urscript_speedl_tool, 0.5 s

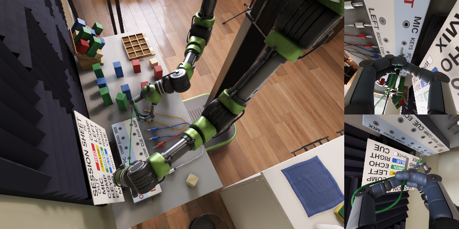R -89 768 362, -49 52 -70, 86 15 -49, 0, tips 0 -6 126, 12 -3 126, -12 14 132. L -113 849 171, -2 90 43, -93 14 -34, 0, tips 0 7 127, 12 0 125, -12 -12 131. Base. Camera 1747, 6 89 44, 100 -7 0

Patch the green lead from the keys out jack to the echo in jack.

speedl(in_tool([0.007, 0.001, 0.017, -0.01, 0.07, -0.15]), a=5) # right
rq_move(255) # right
set_thumb([0.000, -0.005, 0.006]) # right
set_index([0.000, 0.003, 0.005]) # right
set_middle([0.000, 0.004, 0.006]) # right
speedl(in_tool([0.007, 0.000, 0.019, 0.00, 0.00, 0.00]), a=5) # left
rq_move(255) # left
set_thumb([0.000, 0.013, 0.012]) # left
set_index([0.000, -0.008, 0.004]) # left
set_middle([0.000, -0.007, 0.008]) # left
set_base([0.000, 0.000, 0.000])
